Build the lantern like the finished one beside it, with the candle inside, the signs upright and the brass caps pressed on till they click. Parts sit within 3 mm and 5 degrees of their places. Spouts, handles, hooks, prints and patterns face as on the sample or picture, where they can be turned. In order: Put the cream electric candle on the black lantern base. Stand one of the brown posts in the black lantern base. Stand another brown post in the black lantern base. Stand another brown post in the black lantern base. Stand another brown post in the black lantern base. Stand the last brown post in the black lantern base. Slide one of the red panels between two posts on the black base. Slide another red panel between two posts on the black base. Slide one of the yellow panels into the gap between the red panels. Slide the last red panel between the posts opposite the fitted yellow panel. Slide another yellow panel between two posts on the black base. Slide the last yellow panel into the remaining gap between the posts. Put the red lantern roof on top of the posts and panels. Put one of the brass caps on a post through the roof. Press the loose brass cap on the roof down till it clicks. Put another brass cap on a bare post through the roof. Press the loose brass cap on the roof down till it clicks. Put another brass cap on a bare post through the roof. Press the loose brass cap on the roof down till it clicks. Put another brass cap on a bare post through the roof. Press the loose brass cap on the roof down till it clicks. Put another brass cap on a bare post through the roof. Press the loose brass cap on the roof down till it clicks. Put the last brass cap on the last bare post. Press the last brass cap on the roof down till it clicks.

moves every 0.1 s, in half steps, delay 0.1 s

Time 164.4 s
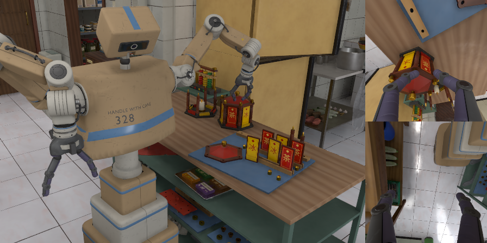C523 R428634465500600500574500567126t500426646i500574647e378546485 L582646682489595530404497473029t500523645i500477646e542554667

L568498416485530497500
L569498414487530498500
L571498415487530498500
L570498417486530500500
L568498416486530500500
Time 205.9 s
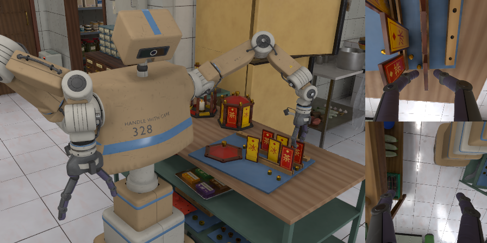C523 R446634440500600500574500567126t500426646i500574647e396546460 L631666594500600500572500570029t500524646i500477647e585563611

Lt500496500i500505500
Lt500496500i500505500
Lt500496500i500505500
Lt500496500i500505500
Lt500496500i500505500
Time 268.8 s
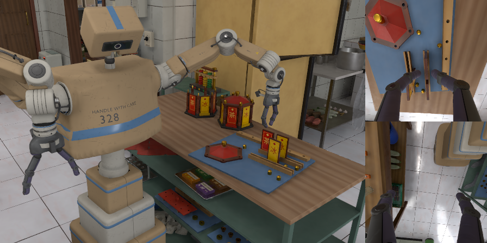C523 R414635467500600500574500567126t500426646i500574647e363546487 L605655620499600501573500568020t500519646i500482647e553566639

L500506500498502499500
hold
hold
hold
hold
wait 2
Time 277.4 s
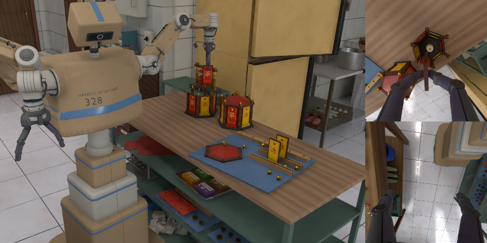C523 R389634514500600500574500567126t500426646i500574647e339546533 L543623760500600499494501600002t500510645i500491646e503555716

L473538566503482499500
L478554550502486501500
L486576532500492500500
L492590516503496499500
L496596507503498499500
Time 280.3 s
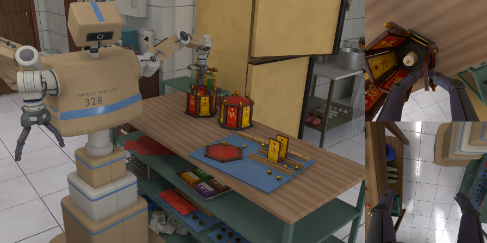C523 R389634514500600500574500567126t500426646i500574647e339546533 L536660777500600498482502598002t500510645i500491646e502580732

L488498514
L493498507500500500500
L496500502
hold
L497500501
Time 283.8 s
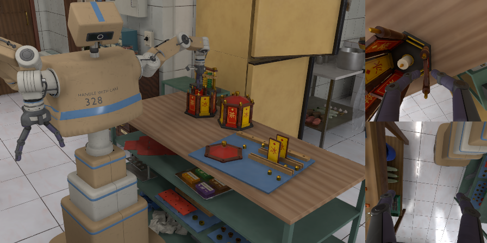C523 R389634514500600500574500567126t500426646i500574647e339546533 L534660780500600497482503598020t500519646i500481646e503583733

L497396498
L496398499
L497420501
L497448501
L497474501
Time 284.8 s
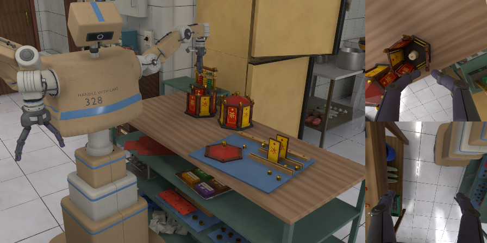C523 R389634514500600500574500567126t500426646i500574647e339546533 L534634780500600496482504598020t500519646i500481646e505572727

B504500500
B511499500
B519498500
B527497500
B534497499
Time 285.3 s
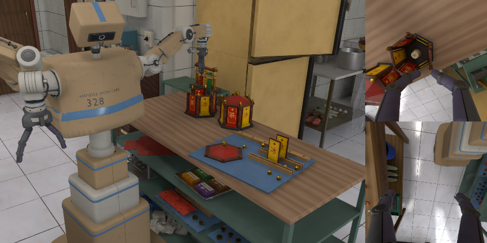C523 R392634509500600500574500567126t500426646i500574647e342546529 L537635776500600496482504598020t500519646i500481646e508572723

B541497499
B545496499
B549495499
B551496499
B552496500
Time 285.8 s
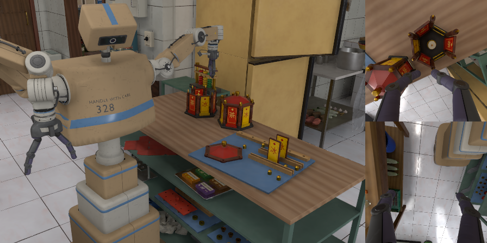C523 R406634490500600500574500567126t500426646i500574647e355546512 L552634756500600496483504598020t500519646i500481646e521572705

B552495500
B549495499
B547496499
B543496499
B538497499
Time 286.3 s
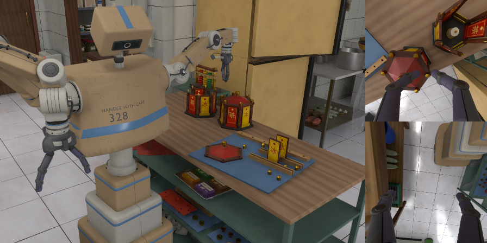C523 R422635469500600500574500567126t500426646i500574647e371546491 L569634735500600496483503598020t500519646i500481646e538572683

B530498500
B522498500
L495498504 B516498500
hold
hold
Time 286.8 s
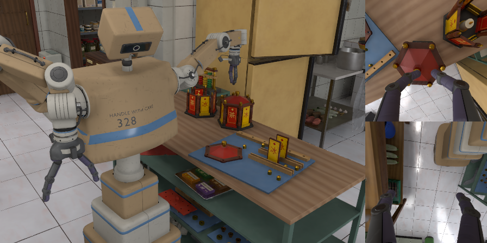C523 R430634458500600500574500567126t500426646i500574647e380546479 L577634724500600496483504598020t500519646i500481646e547572671

hold
hold
hold
hold
hold
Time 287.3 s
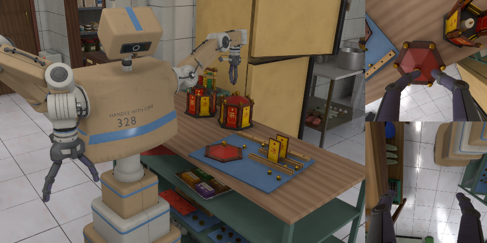C523 R430634458500600500574500567126t500426646i500574647e380546478 L577635724500600496483504598020t500519646i500481646e547572671

hold
L503500485500504500500
L510504463500508500500
L520508434500514500500
L528510411500520500500
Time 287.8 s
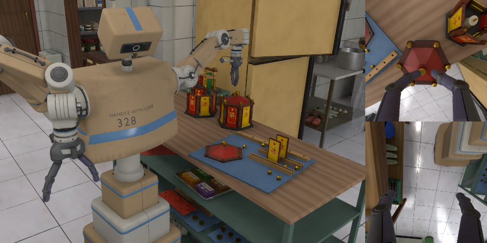C523 R430634459500600500574500567126t500426646i500574647e380546478 L579636719500600497487503599020t500519646i500481646e547569670

L532510398500526500500
L532510394501526498500
L531510396501526498500
L534512395500526500500
L535514393498526499500
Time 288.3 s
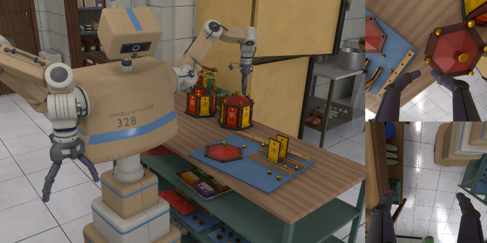C523 R430634459500600500574500567126t500426646i500574647e380546478 L588639691500600499510501599020t500518646i500481646e539560670

L534514395498524499500
L532512394498524499500e525494481
L533512397498524499500e532490471
L533514397498524499500e538498468
L533514397498526499500
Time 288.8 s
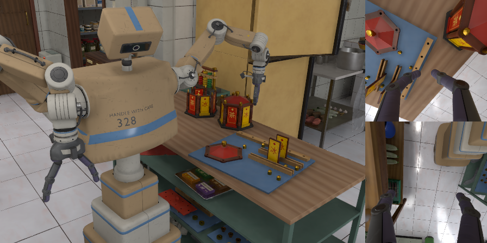C523 R430635458500600500574500567126t500426646i500574647e380546478 L598644663499600500533501594020t500519646i500481646e544559665

L534512395498526499500
L534512395498524499500
L534512395498524499500
L534512395498526499500
L534512395498526499500
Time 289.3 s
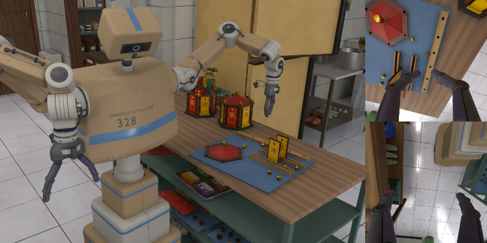C523 R430634458500600500574500567126t500426646i500574647e380546478 L608648635499600500554500584020t500518646i500481646e557560653

L534514395498524499500
L533516404499522497500
L527520417499520497500
L516526448498514499500
L507526478
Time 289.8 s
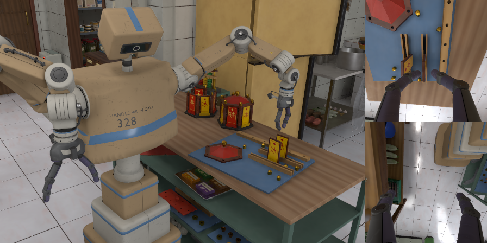C523 R430635458500600500574500567126t500426646i500574647e380546478 L617654609500600501570499571020t500518646i500481646e568562633

L502514497
L499502502
hold
hold
hold
hold
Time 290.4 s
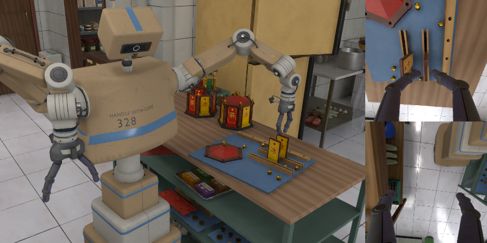C523 R430634458500600500574500567126t500426646i500574647e380546479 L618657608500600500571500570020t500518646i500481646e570565631

hold
L498504499
L501514496500502500500
L501524496
L499532497
L498528499
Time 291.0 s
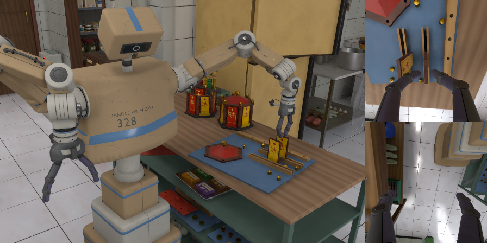C523 R430635458500600500574500567126t500426646i500574647e380546478 L618661607500600500572500570020t500519646i500481646e571566630

L497518501
R497498501 L497508501
hold
hold
hold
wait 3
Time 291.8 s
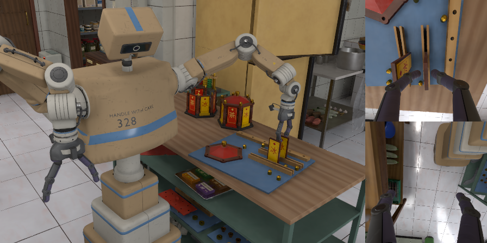C523 R430634458500600500574500567126t500426646i500574647e380546479 L618666607500600500572500570020t500519646i500481646e573569630

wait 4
Lt500495500i500504500
hold
Lt500495500i500504500
Lt500495500i500504500
Lt500495500i500504500
Lt500495500i500504500
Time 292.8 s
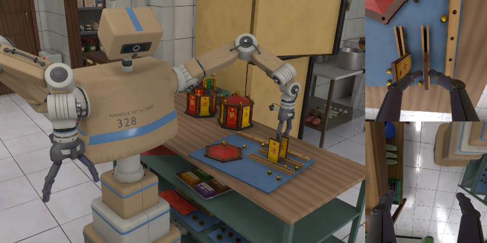C523 R430634458500600500574500567126t500426646i500574647e380546479 L618666607500600500572500570009t500512646i500486646e573569630

Lt500495500i500504500
Lt500497499i500504499
Lt500492496i500512495
Lt500488493i500520490
L499488502t500486492i500522488
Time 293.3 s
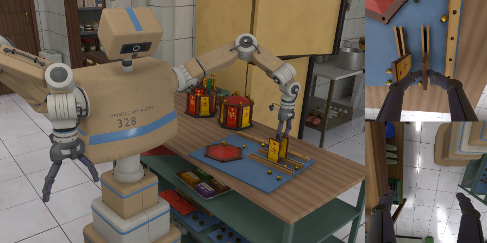C523 R430634458500600500574500567126t500426646i500574647e380546478 L618666607500600500572500570003t500508646i500488646e573569630

L499472502t500486493i500522489
L497446501
L496420499
L497416501
L497438501
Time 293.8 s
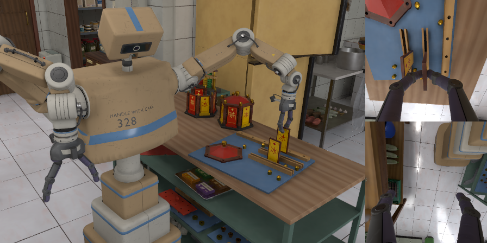C523 R430634458500600500574500567126t500426646i500574647e380546479 L618653607500600500572500570002t500508645i500489646e570564630

L497462501
L497482501
hold
hold
hold
hold
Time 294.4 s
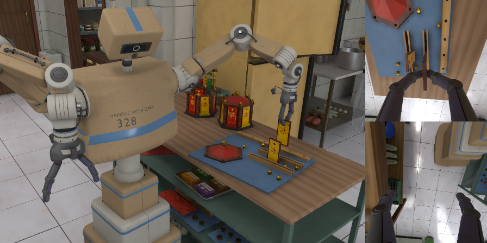C523 R430634458500600500574500567126t500426646i500574647e380546479 L618646607500600500572500570002t500508645i500489646e567559628

B498500500
B491501500
B480502500
B469503500
B459504500
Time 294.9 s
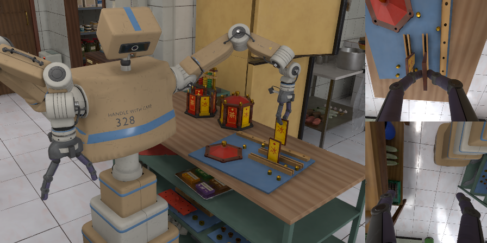C523 R427635463500600500574500567126t500426646i500574647e377546482 L615647611499600500572500570002t500508645i500489646e565559632

B451505499
B444505499
B439505500
B434506500
B434506500
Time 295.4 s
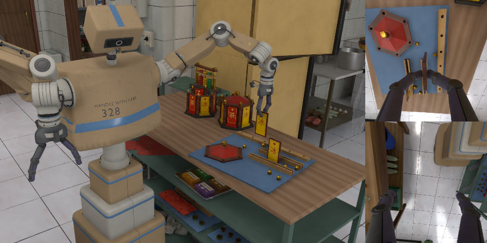C523 R409635487500600500574500567126t500426646i500574647e360546504 L597646635500600500572500570002t500508645i500489646e548559654

B433506499
B434507499
B438506500
B444505500
B448505500
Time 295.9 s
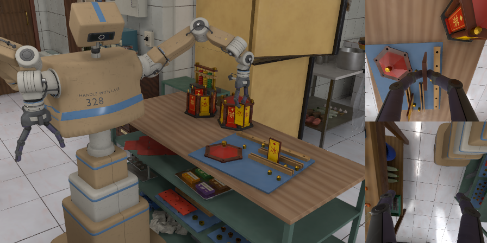C523 R388634515500600500575500567126t500426646i500574647e340546532 L577647663500600500572500570002t500508645i500489646e528559682

B458504500
B467503500
B477502500
B488501500
hold
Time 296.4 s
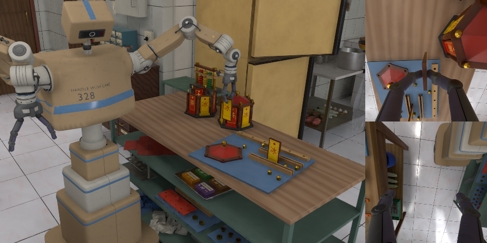C523 R376634530500600500575500567126t500426646i500574647e327546549 L565646678500600500572500570002t500508645i500489646e515560698

hold
hold
hold
hold
L495482504
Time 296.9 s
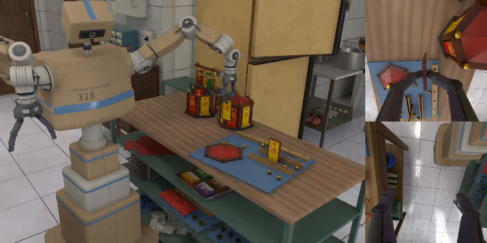C523 R376635530500600500575500567126t500426646i500574647e326546550 L565646678500600500572500570002t500508645i500489646e514559700

L493468510
L482460534
L470460559500502500500
L460466582
L456472595
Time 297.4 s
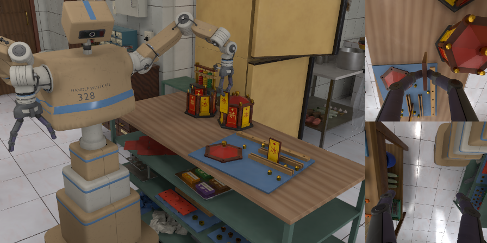C523 R376635530500600500575500567126t500426646i500574647e326546550 L561638687500600500573500569002t500508645i500489646e510555705

L453478599502502501500
L456478598
L461478602502502501500
L467476603
L476476604503502499500
